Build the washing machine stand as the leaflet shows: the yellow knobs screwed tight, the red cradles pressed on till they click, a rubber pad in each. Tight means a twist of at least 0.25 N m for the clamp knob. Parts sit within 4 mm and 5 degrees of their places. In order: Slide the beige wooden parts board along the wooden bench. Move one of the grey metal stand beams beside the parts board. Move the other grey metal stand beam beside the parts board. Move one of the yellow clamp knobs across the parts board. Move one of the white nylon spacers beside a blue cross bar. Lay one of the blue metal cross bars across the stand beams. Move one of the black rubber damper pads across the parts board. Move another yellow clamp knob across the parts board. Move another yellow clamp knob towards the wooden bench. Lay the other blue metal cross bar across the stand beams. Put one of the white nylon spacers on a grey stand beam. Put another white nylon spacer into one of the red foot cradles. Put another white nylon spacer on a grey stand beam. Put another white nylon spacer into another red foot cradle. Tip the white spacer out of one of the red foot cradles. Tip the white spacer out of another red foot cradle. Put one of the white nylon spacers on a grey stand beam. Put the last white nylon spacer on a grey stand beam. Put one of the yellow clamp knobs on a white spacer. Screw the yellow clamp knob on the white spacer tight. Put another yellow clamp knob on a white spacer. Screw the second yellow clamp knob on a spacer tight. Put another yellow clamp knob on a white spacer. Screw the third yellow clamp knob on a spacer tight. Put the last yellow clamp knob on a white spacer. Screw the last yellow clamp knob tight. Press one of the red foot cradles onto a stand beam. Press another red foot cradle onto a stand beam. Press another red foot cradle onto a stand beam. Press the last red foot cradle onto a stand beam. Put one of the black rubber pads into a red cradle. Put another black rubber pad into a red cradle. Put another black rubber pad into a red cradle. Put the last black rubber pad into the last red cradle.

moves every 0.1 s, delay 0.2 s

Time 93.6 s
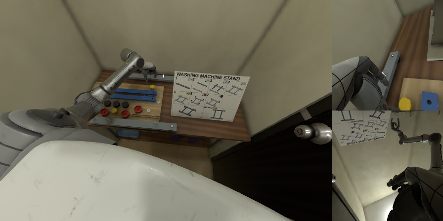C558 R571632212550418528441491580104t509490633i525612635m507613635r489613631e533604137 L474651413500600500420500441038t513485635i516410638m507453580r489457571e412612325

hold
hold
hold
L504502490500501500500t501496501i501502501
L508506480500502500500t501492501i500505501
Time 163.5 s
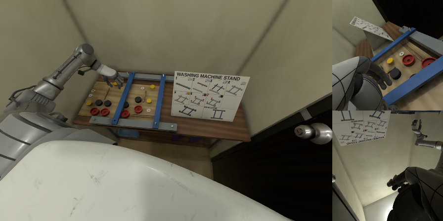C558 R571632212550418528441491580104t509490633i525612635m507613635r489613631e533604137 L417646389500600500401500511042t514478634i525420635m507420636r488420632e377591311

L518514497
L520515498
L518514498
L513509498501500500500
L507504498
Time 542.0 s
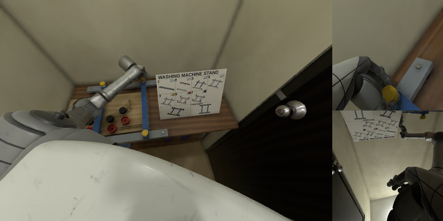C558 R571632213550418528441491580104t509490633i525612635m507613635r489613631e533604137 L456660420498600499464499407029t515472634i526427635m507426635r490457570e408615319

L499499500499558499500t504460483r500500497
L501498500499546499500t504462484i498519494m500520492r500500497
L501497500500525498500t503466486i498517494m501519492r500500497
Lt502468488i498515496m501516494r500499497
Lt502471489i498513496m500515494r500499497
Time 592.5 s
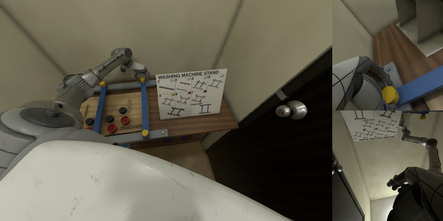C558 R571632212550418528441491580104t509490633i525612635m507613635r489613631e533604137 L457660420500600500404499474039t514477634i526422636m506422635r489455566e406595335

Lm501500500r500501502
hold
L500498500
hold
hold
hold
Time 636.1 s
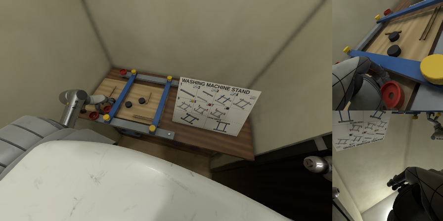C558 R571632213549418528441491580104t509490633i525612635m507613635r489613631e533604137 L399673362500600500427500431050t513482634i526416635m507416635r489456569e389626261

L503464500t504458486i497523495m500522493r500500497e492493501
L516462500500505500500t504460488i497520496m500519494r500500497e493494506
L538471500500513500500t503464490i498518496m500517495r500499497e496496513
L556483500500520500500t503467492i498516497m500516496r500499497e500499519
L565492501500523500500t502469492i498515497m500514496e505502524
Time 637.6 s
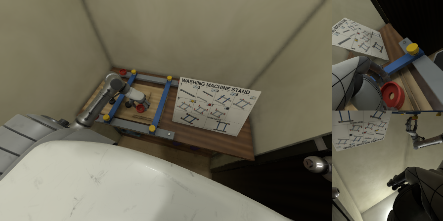C558 R571632213550418528441491580104t509490633i525612635m507613635r489613631e533604137 L464655350499600500402499519050t513482634i526417636m507417635r488453560e396626288

L557498463500521500500t502466491e532510516
L557498461500519500500t502467491e533509517
L554497462499518499500t502467492e526502523
L548498463499517499500t502467492e525500523
L539499469499515499500t502467492e526502516
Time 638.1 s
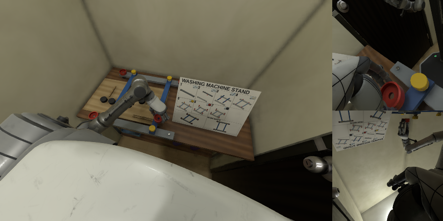C558 R571632213550418528441491580104t509490633i525612635m507613635r489613631e533604137 L493655332499600501416498554050t513482634i526416636m507417635r488453560e411631297

L529499477499511499500t502468492m500516496
L518499486499507499500t502468492i498516497
Lt502469492
L501499498t502469492
Lt502469492
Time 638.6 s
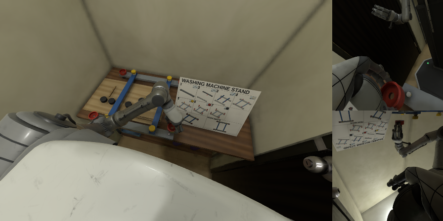C558 R571632213550418528441491580104t509490633i525612635m507613635r489613631e532604137 L511654318499600500431499572050t513482634i526416636m507417635r488453560e423631305

Lt502469492
L500500500t502469492
Lt501469492m500515495
L499500500t501469492
Lt501469492
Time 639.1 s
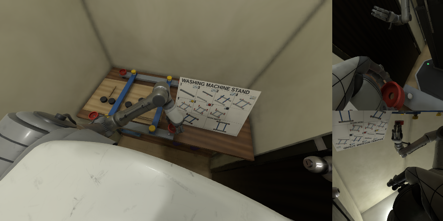C558 R571632213550418528441491580104t509490633i525612635m507613635r489613631e533604137 L511654318499600500431500573050t513482634i526416636m507417635r488453560e423632305

Lt502469492
L500500499t502468492m499516496
Lt502468492
L499501498t502468492
L494506494t502468492
L488512489501501500500t502468492
L486515488t502468492
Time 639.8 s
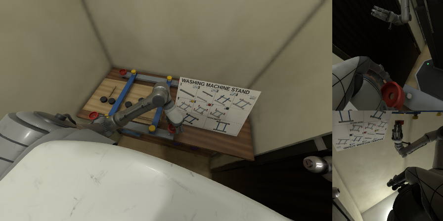C558 R571632213550418528441491580104t509490633i525612635m507613635r489613631e533604137 L511655318499600500431500573050t513482634i526416636m506417635r488453560e423632305

L489514489t501468492
L494513493t501468492
L498512498t501469492
L500510500t501469492
L500509500t501468492e500503493
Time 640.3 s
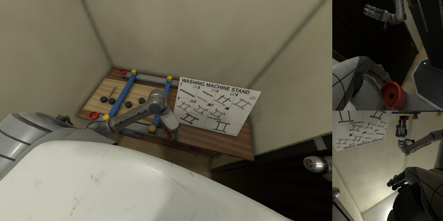C558 R571632213550418528441491580104t509490633i525612635m507613635r489613631e533604137 L506662313500600501432499573050t513482634i526416636m506417635r488453560e417633298

L500509500t501468492
L500508500t501468492
Lt501469492
L500505500500500500500t501468492m500515496
L500503500t501467492
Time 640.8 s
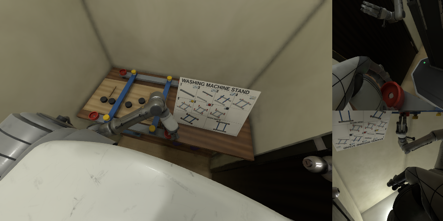C558 R571633213550418528441491580104t509490633i525612635m507613635r489613631e533604138 L506666313500600501432499573050t513483634i526417635m506417635r488453560e417633296

L500500500t502465491i498517497m500516496
L500498500t502464491
L500497500t502464491
Lt502465491m500517495
Lt501466491m500517495
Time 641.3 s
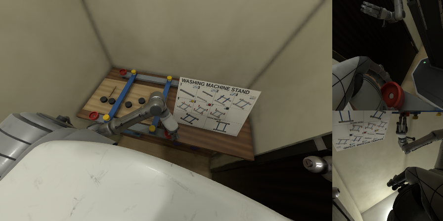C558 R571632213550418528441491580104t509490633i525612635m507613635r489613631e533604137 L506665313500600501432500573050t513483634i526417635m507417635r488453560e416633296

Lt501467492i497517497m500516495
Lt501468492
Lt501476495i498512498m500512497
Lt500492499i500504499m500504499
Lt500501500i501500500m500499500
Li500499500
L500497500
L500493500t500500499i500499500m500499500
L499489501t500502500i500497500m500497500
L497484505500497500500t499505500i500494500m500494500r500501503
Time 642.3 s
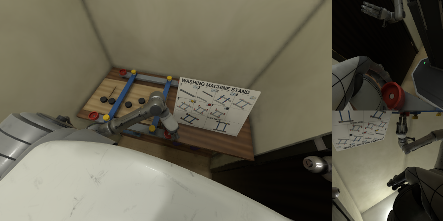C558 R571632213550418528441491580104t509490633i525612635m507613635r489613631e533604137 L506665313500600501432500573054t513485634i526415636m507415635r488453560e416633296

L493482513500494500500t499504500i499496500m500496500r501503506
L485488529500487500500t500501500i499500500m500499500r501503507e489496501
L477496544500480500500t500499500r500502507e484495497
L472501553500475500500e482495495
L470502556500473500500t500499500m500501500r500500503e484495495
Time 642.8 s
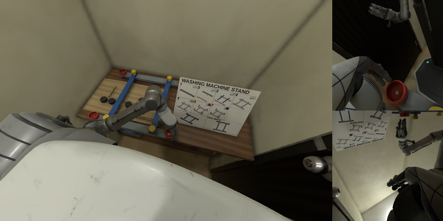C558 R571632213550418528441491580104t509490633i525612635m507613635r489613631e533604137 L503658319500600501425499566063t512489634i526410636m507410635r489456566e414631299

L468503555500472500500e486496493
L466503554501472500500e487496493
L463503552501472500500e488496493
L460504550501473500500e490497494
L458503548501474501500e491497495
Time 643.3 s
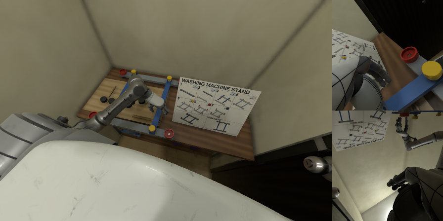C558 R571632213550418528441491580104t509490633i525612635m507613635r489613631e533604137 L487658347500600500403500525060t512488634i526411636m507411636r489457571e406629296

L456503546501475501500e492497497
L458503542501478501500e493497499
L461503536501481501500e495497500
L470502527501485501500
L480501518501489500500
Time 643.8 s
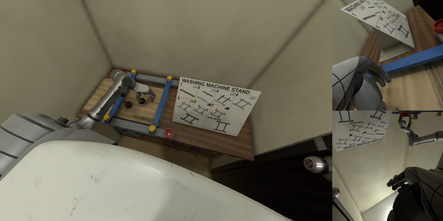C558 R571632213550418528441491580104t509490633i525612635m507613635r489613631e533604137 L466660372501600499402500481060t512488634i526411636m507411636r489457571e402627295

L491501509
L497500502501498501500
hold
hold
hold
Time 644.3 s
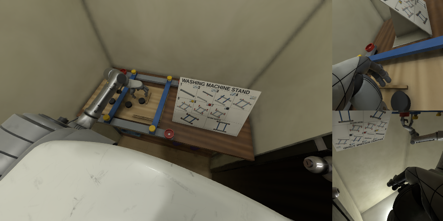C558 R571632213549418528441491580104t509490633i525612635m507613635r489613631e533604137 L456661380501600500406501465060t512488634i526411636m507411636r489457571e401626295

hold
L502499499
hold
hold
hold
L500509499t500497500i500501500m500501500
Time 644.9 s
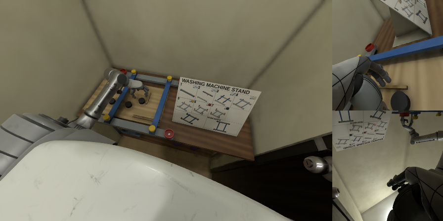C558 R571632213550418528441491580104t509490633i525612635m507613635r489613631e533604137 L457661380500600500406500465060t512488634i526411636m507411636r489457571e401626295

L500519500t500493500i500503500m500504500r500500499
L500523500t500498500i500501500m500501500r500500501
L500520500t500501500
L501515499r500500501
L501510499
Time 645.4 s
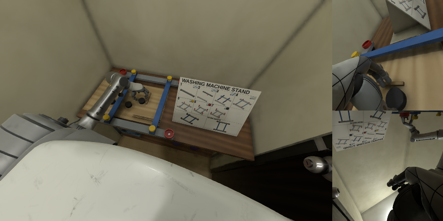C558 R571632213550418528441491580104t509490633i525612635m507613635r489613631e533604137 L457668380500600500406500465054t513484634i526413636m507413636r489457571e402627294

L501505499
hold
hold
hold
Lt501496500i500503500m500504500
Lt501493500i500507500m500507500
